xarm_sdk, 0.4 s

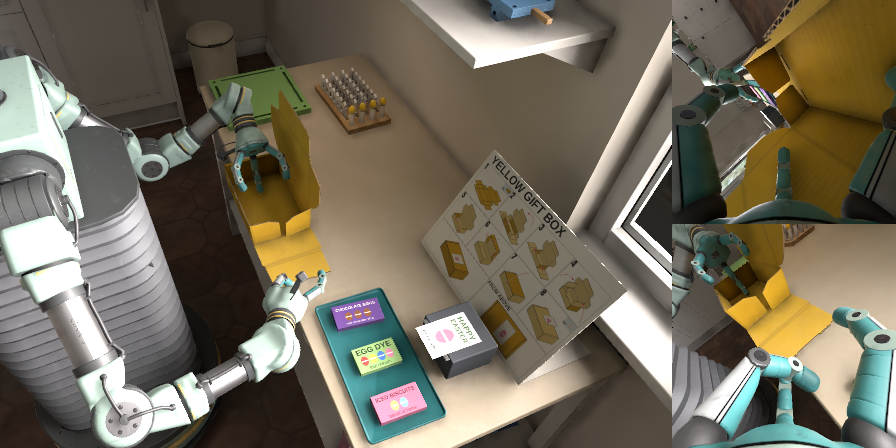R 460 -285 71, 47 83 -31, 39 -51 -77, 82, tips 0 28 102, 57 34 146, -45 28 147. L 503 -3 96, -5 -85 -53, 7 53 -85, 139, tips 0 106 130, 55 -31 146, -55 -32 147. Base. Camera 223 -961 1036, 31 60 -74, 90 -44 2
right.set_servo_cartesian([460.2, -285.0, 70.6, -111.7, -33.9, -17.3])
right.set_gripper_position(492)
right.move_thumb(0.0, 28.2, 101.7)
right.move_index(57.2, 33.9, 145.8)
right.move_middle(-44.7, 27.8, 147.0)
left.set_servo_cartesian([503.1, -3.1, 95.7, -122.0, 1.8, 175.6])
left.set_gripper_position(833)
left.move_thumb(0.0, 105.8, 129.6)
left.move_index(54.8, -31.4, 146.2)
left.move_middle(-55.4, -32.0, 146.8)
base.move(0.0, 0.0, 0.0)

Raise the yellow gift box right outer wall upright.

right.set_servo_cartesian([461.9, -272.8, 34.5, -111.7, -33.9, -16.4])
right.set_gripper_position(495)
right.move_thumb(0.0, 28.2, 102.7)
right.move_index(57.0, 33.9, 145.9)
right.move_middle(-44.8, 27.4, 146.6)
left.set_servo_cartesian([502.2, -6.3, 85.3, -119.0, 0.0, 176.2])
left.set_gripper_position(849)
left.move_thumb(0.0, 113.8, 124.6)
left.move_index(55.2, -31.6, 146.1)
left.move_middle(-55.8, -32.3, 146.9)
base.move(0.0, -0.2, 0.0)
